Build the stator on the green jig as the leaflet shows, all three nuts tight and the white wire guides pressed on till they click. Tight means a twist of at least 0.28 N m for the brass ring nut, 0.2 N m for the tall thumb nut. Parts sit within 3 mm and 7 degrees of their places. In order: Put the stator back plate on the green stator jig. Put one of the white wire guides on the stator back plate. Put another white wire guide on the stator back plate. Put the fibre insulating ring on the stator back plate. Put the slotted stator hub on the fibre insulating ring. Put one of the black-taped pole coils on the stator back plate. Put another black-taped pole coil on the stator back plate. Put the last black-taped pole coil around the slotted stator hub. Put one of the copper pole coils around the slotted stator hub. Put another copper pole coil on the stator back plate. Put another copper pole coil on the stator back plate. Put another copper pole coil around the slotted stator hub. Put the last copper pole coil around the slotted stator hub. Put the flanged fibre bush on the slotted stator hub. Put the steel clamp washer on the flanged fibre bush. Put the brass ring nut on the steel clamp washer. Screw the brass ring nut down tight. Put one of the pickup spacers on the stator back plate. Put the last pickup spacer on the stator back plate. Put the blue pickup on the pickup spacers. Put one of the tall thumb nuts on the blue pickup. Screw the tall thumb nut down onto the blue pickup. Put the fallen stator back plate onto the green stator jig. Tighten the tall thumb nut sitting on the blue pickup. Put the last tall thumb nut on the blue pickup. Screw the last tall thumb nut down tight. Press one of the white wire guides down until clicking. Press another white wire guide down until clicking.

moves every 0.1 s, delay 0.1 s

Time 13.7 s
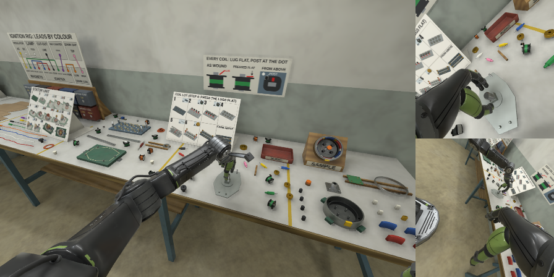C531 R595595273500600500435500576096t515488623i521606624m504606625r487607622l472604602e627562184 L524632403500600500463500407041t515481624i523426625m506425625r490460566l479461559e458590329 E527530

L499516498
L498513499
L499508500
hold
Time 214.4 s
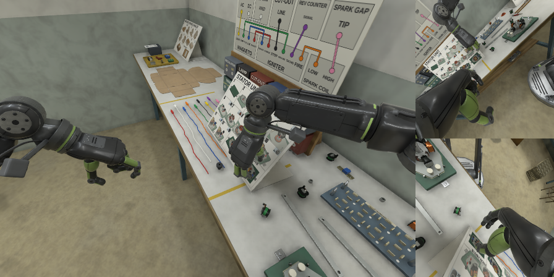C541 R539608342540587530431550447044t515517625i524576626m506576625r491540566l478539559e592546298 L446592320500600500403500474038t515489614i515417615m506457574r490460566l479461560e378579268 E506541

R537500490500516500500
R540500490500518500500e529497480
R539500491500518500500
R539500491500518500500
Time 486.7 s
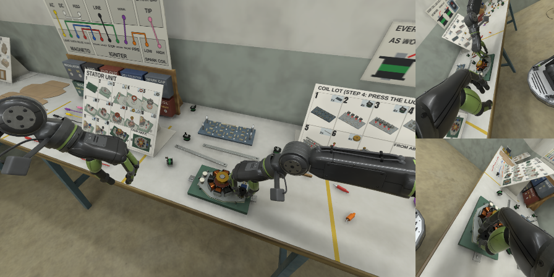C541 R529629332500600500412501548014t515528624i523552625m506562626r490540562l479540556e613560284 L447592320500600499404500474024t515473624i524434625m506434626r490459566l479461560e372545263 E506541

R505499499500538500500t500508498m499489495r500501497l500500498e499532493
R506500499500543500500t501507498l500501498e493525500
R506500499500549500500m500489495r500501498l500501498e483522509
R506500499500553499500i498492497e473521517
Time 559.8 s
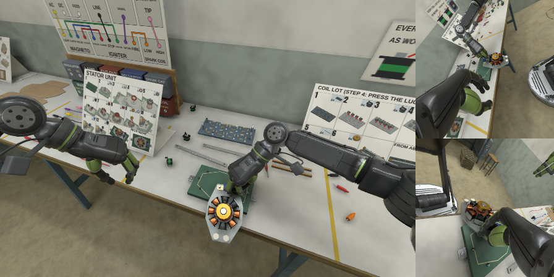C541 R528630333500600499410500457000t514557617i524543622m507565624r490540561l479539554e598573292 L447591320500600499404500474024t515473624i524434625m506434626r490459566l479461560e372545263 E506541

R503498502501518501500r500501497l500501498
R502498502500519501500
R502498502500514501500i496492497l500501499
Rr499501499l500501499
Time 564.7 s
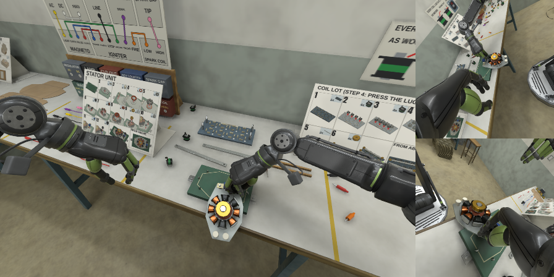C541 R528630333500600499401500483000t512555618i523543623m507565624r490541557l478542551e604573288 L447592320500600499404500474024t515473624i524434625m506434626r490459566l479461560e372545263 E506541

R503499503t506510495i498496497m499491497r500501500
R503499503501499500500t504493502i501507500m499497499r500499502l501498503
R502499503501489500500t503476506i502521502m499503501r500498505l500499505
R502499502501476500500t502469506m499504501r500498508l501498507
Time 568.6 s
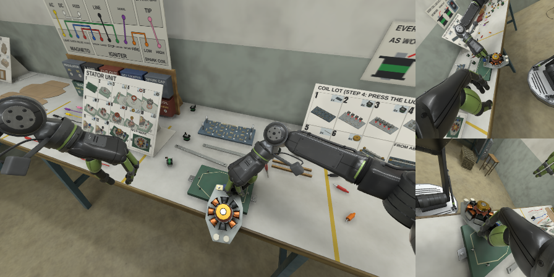C541 R528631333500600499410500457000t513557617i523545624m506568624r490541562l479540555e598574292 L447592320500600499404500474024t515473624i524434625m506434626r490459566l479461560e372545263 E506541

R503498501501506500500t505513493i495488494r500500497l500500498
R503498501501513500500l500501498e511496494
R503498501501518501500r500501497l500501498
R502498502501519501500m499489496
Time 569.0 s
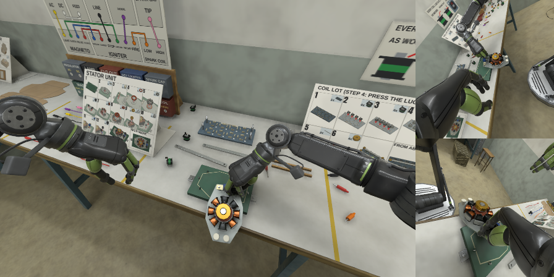C541 R528630333500600499405500468000t512557617i523545624m506567624r491541559l479540552e600573291 L447592320500600499404500474024t515473624i524434625m506434626r490459566l479461560e372545263 E506541

R502498503500515501500r499501498l500501499
Rt506513493m499489496
Ri497491495r499501499
hold
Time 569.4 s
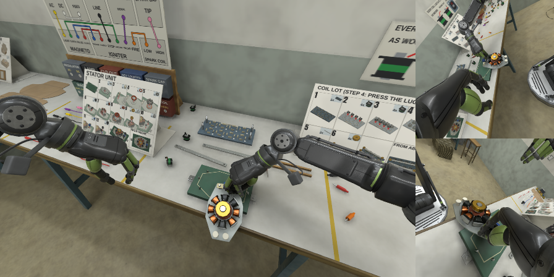C541 R528630333500600499402499483000t512558617i522545624m507566624r490542557l478542551e604573289 L447591320500600499404500474024t515473624i524434625m506434626r490459566l479461560e372545263 E506541

Ri498492496
R503499503501501500500t506508495i500493496m499491496
R503500504501500500500t505491503i502506500m499497499r500499502l501498502
R503500503501490500500t503474506i503519502m500502501r500498507l500499505
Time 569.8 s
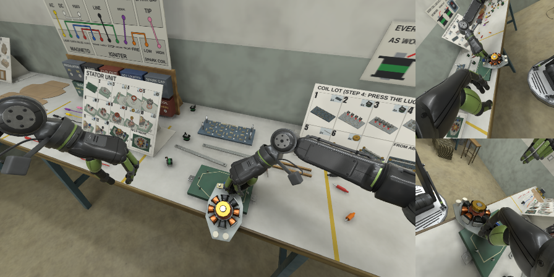C541 R528630333500600499402499482000t512558617i522544623m507566624r490542557l478541551e604573289 L447592320500600499404500474024t515473624i524434625m506434626r490459566l479461560e372545263 E506541

R503500502501476500500t502468507i503526504m500503501r500499505l501498507
R501500501501476500500t503473506i503520503m499502501r500499504l500499505
R500499500500488500500t501486502i500509500r500500504l500499504
Rr500500504l500500502
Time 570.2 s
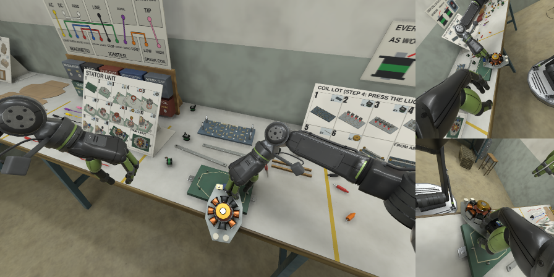C541 R528630334499600500410499456027t515527624i525568625m506571626r490540563l479539558e598574292 L447592320500600499404500474024t515473624i524434625m506434626r490459566l479461560e372545263 E506541

R501499498r500500505
R501499498501500500500r500500504
Re500496501
Rm500498499
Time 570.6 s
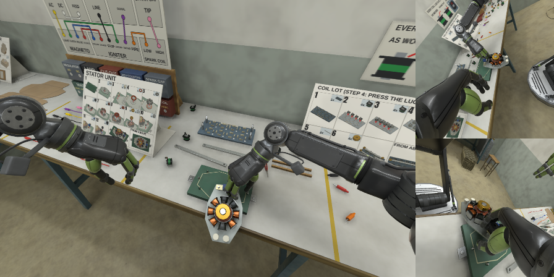C541 R528630333499600500410499456031t515524624i524570625m506571626r490540568l479539560e598574292 L447591320500600499404500474024t515473624i524434625m506434626r490459566l479461560e372546263 E506541

hold
Rm500497499r500500499
R501499500500501500500m500497499r500500498
R501499500500502500500t500505500i500496500m500499499r500500497
Rr500500498
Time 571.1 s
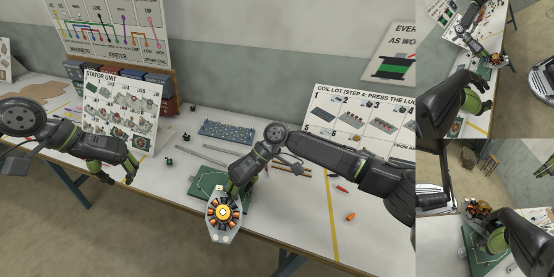C541 R528631333500600500410500456031t515524624i524570625m506571626r490540568l479539560e598573292 L447592320500600499404500474024t515473624i524434625m506434626r490459566l479461560e372545263 E506541

Rt500505500i500496500m500499500
Rt500504500i500496500m499500500
Rt500504500i500496500
Rt500504500i500496500m500499500
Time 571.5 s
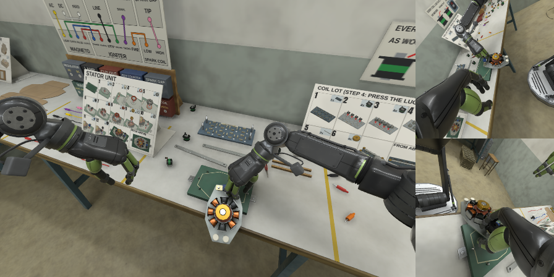C541 R528631333500600500410500457023t515530624i524565625m507572626r490540566l479539560e598573292 L447592320500600499404500474024t515473624i524434625m506434626r490459566l479461560e372546263 E506541

Rt500504500i500496500
Rt500504500i500496500
Rt500504500i500496500
Rt500504500i500496500
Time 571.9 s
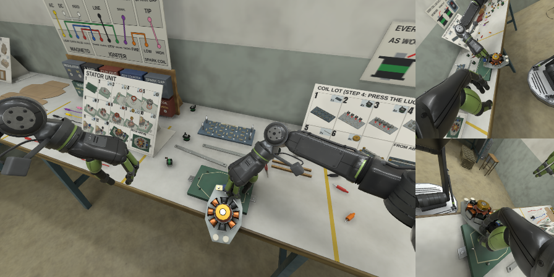C541 R528631334500600500410500457016t515535624i524559625m507572626r490540566l479539560e598573292 L447592320500600499404500474024t515473624i524434625m506434626r490459566l479461560e372546263 E506541

Rt500504500i500496500
Rt500504500i500495500
Rt500504500i500495500
Rt500502499i499499500m499497499
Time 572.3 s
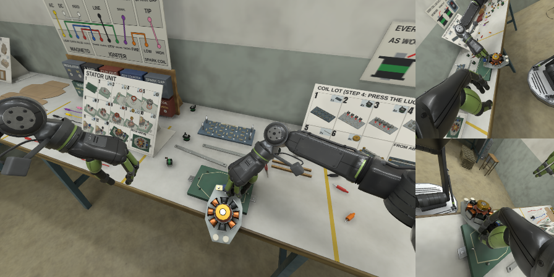C541 R528631334500600500410500457009t515540624i524554625m507572626r490540566l479539560e598573292 L447592320500600499404500474024t515473624i524434625m506434626r490459566l479461560e372546263 E506541

Rt501511495i498496497m499492497r500500498l500500498
Rt503522489i497491495m499487495r500500497l501500497
Rt504526486i497487494m499484494r500500497
R502498500i497487494r500500497l501501497
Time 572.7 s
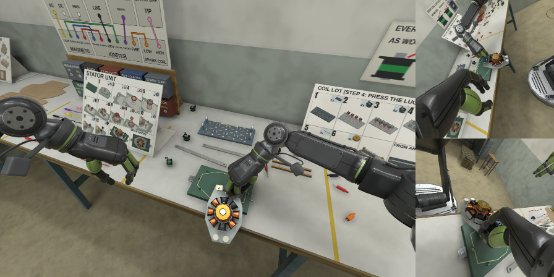C541 R528631333500600500410500457000t515547622i523553624m507569625r490540564l479539558e598573292 L447592320500600499404500474024t515473624i524434625m506434626r490459566l479461560e372546263 E506541

Rt505516491r500500497
Rr500500497l500500498
R503498501501503500500r500500497l500500498
R502498501501510500500i498490495m499488495l500500498
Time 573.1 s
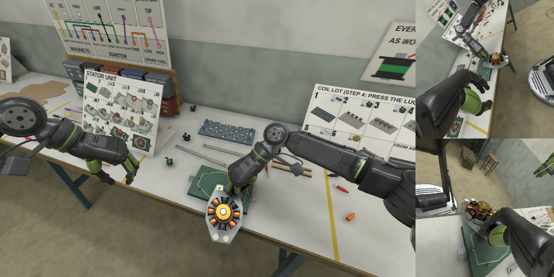C541 R528631333500600499410500456000t513557617i523549623m507566624r491540561l479540555e598573292 L447592320500600499404500474024t515473624i524434625m506434626r490459566l479461560e372545263 E506541

R502498501500516501500t505512493r499500497l500501498
R503498502500518501500i497491496l500501498
R503498502501517501500i497494498r500501498
R502498502501511501500l500501499
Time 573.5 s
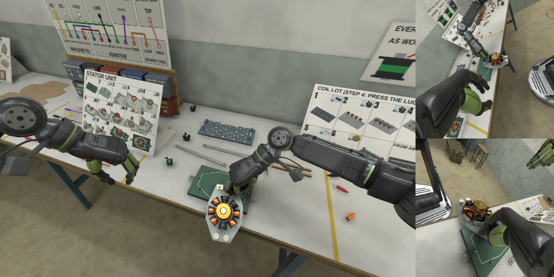C541 R528631333500600499403500474000t514559616i523545622m507566624r490540558l479541552e602573290 L447592320500600499404500474024t515473624i524434625m506434626r490459566l479461560e372545263 E506541

Ri498493497r500501499l500501499
R502499502500502500500i497492496r499501499
Rr499501499
R503498502r500501499
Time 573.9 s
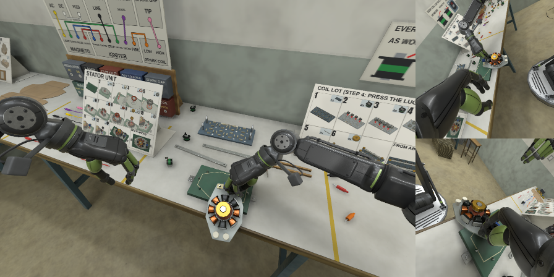C541 R528631333500600500402500483000t514559616i522546623m507566624r490542557l478542551e604573288 L447592320500600499404500474024t515473624i524434625m506434626r490459566l479461560e372545263 E506541

Rr500501499
R503499503t505507496i499494497m499489496r500501500
R502499503501500500500t504493503i501504501m499495499r500500503l501499503
R502499503501492500500t503475507i502513502m499501501r500499504l501497505
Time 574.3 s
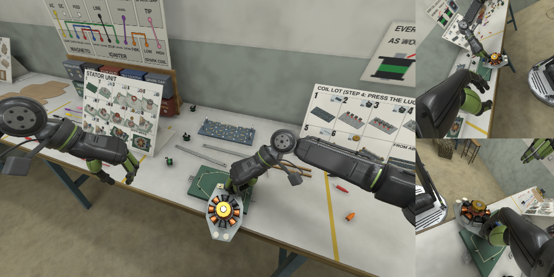C541 R528631333500600499402500483000t513559616i521546623m507565624r490543556l478542551e604573288 L447592320500600499404500474024t515473624i524434625m506434626r490459566l479461560e372545263 E506541

R503500502501478500500t501468508i502518502m499504501r500498508l501498507
R501500501500475500500t502470507i502516502m499504500r500498507l500499505e481498514
R500500500500486500500t502483503i501513502r499499506l500500503
Rr499500504l500500502
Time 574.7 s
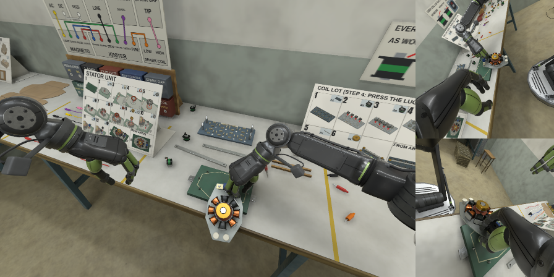C541 R528631334500600500409500459021t514531624i523562624m506570625r491540564l479539558e598573292 L447592320500600499404500474024t515473624i524434625m506434626r490459566l479461560e372545263 E506541

R501498498
R501498498500500500500m500498500
hold
Rm500497500
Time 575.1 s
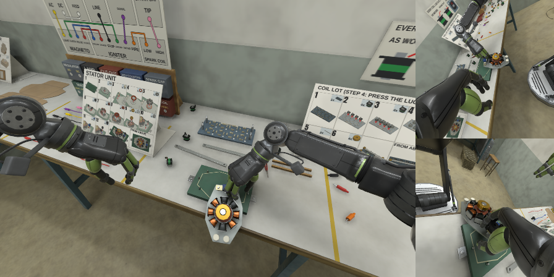C541 R528630333500600500410500456032t515524624i524569626m506572626r490540568l479539560e598572292 L447591320500600499404500474024t515473624i524434625m506434626r490459566l479461560e372545263 E506541

Rr500500499
R501499499500502500500m499496499
Rt500505500i500494500m500498499
Rm500499499
Rt500505500i500493500r500500499
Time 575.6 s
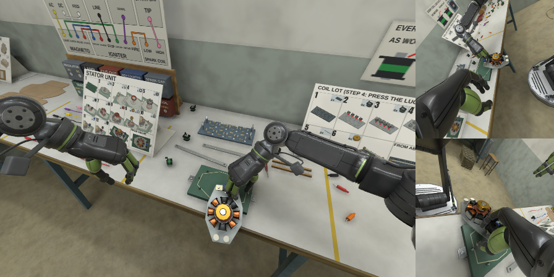C541 R528630333500600500410500457029t515525625i524568626m506571626r490540567l479539560e598572292 L447592320500600499404500474024t515473624i524434625m506434626r490459566l479461560e372545263 E506541

Rt500505500i500493500
Rt500504500i500493500
Rt500504500i500493500m500499500
Rt500504500i500493500
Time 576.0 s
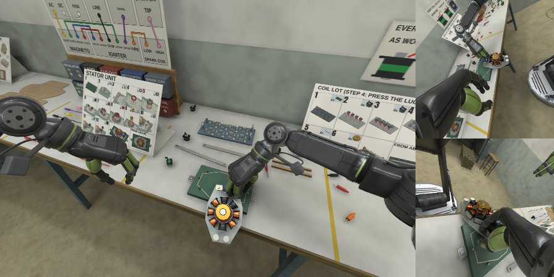C541 R528630333500600500410500457018t515532625i524558626m507572626r490540566l479539560e598572292 L447592320500600499404500474024t515473624i524434625m506434626r490459566l479461560e372545263 E506541

Rt500504500i500494499
Rt500505500
Rt500505500
Rt500505500
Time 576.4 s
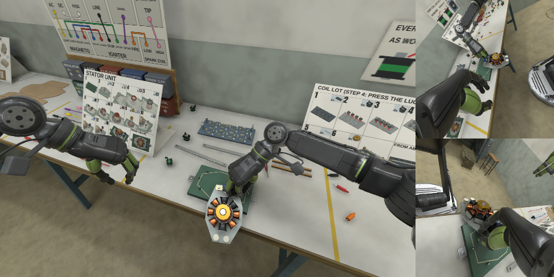C541 R528630333500600500410500457010t515537625i524551625m507572626r490540566l479539560e598572292 L447592320500600499404500474024t515473624i524434625m506434626r490459566l479461560e372545263 E506541

Rt500505499
Rt500506497i499497499m499495498r500500499l500500499
Rt502516493i497492497m499490497r500500497l500500497
Rt503525487i496486494m499485495l501500497
